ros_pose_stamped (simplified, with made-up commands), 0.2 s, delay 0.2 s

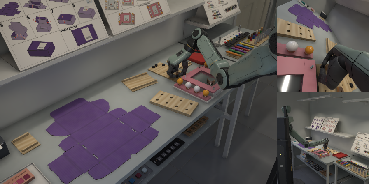R 410 -513 820, 2 1 -100, 93 37 2, 4, tips 22 39 128, 24 71 130, 8 53 79, -13 50 70. Base. Camera 459 813 1623, 11 -82 -57, -99 -12 -2
pose: {position: {x: 0.4100, y: -0.5134, z: 0.8204}, orientation: {x: 0.563, y: 0.827, z: 0.009, w: 0.005}}
gripper: {position: 0.0045}
thumb: {thumb_x: 0.0220, thumb_y: 0.0386, thumb_z: 0.1281}
index: {index_x: 0.0242, index_y: 0.0711, index_z: 0.1297}
middle: {middle_x: 0.0082, middle_y: 0.0533, middle_z: 0.0788}
ring: {ring_x: -0.0135, ring_y: 0.0496, ring_z: 0.0704}
base: {forward: 0.0000, left: 0.0000, turn_left: 0.000}

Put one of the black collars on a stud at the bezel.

pose: {position: {x: 0.3780, y: -0.5352, z: 0.8684}, orientation: {x: 0.609, y: 0.793, z: 0.007, w: 0.007}}
gripper: {position: 0.0007}
thumb: {thumb_x: 0.0223, thumb_y: 0.0410, thumb_z: 0.1273}
index: {index_x: 0.0240, index_y: 0.0691, index_z: 0.1289}
middle: {middle_x: 0.0082, middle_y: 0.0525, middle_z: 0.0792}
ring: {ring_x: -0.0135, ring_y: 0.0494, ring_z: 0.0710}
